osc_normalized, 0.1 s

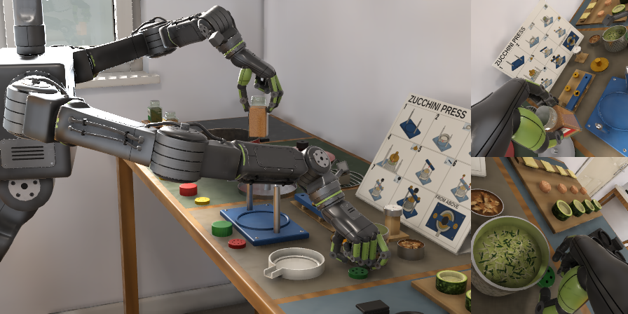R 655 -340 15, 1 0 -100, 70 -72 0, 29, tips 16 16 107, 16 78 108, 6 43 74, -10 40 66, -22 39 60. L 532 74 260, 0 0 -100, -96 29 0, 38, tips 15 -20 124, 25 -73 125, 6 -73 125, -11 -43 56, -22 -42 51. Base. Camera 220 -1626 611, 14 95 -27, 99 -15 -1

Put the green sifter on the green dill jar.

[0.002, 0.000, -0.040, 0.000, 0.000, 0.000, 0.39, 0.000, 0.000, 0.000, 0.000, 0.000, 0.000, 0.000, 0.000, 0.000, 0.000, 0.000, 0.000, 0.000, 0.000, 0.000, 0.000, 0.000, 0.000, 0.000, 0.000, 0.000, 0.50, -0.002, 0.010, 0.006, 0.000, 0.000, 0.000, 0.000, 0.000, 0.000, 0.000, 0.000, 0.000, 0.000, 0.000, 0.000, 0.000, 0.000, 0.000]
